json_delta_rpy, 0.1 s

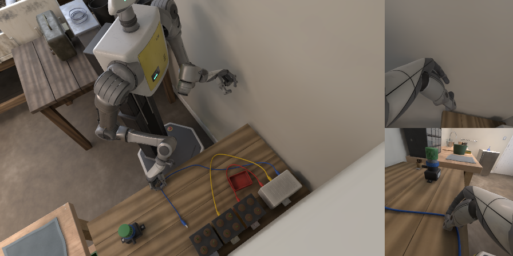R 226 -435 855, 32 -34 -88, -72 -69 0, 0, tips 19 45 124, 20 58 125, 7 48 68, -11 46 60. L 465 56 1145, 77 -28 -57, -34 -94 0, 13, tips 16 -30 122, 18 -71 123, 7 -47 80, -11 -43 71. Base. Camera 580 -657 2023, -23 45 -86, 94 32 -9

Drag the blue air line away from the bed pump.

{"right": {"thumb": {"thumb_x": 0.0, "thumb_y": -1.7, "thumb_z": 0.6}, "index": {"index_x": 0.0, "index_y": 1.8, "index_z": 1.0}, "ring": {"ring_x": 0.0, "ring_y": 0.0, "ring_z": 1.1}}, "left": {"grip": 0.12}}
